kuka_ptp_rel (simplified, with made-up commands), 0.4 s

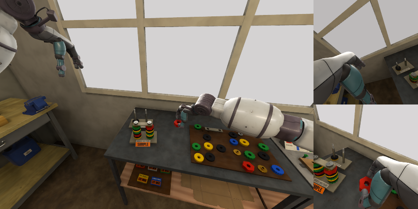R joints 94 46 -85 103 58 -54 63, 759 -73 174, -4 29 -96, 99 14 0, 28, tips 24 25 135, 24 92 136, 9 55 80. L joints 93 63 -36 102 66 -104 34, 669 461 530, 0 0 -100, -99 -17 0, 119, tips 22 14 152, 30 -130 154, 6 -130 154. Torso joints 524. Base. Camera 172 9 662, 85 9 -52, 10 -99 0

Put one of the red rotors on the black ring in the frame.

R: PTP_REL {A1 1.87, A2 -10.80, A3 0.95, A4 -9.17, A5 0.74, A6 -2.14, A7 -0.67}
R: GRIP(13.2)
L: PTP_REL {A1 0.08, A2 -0.05, A3 -0.01, A4 -0.01, A5 -0.03, A6 -0.06, A7 0.01}
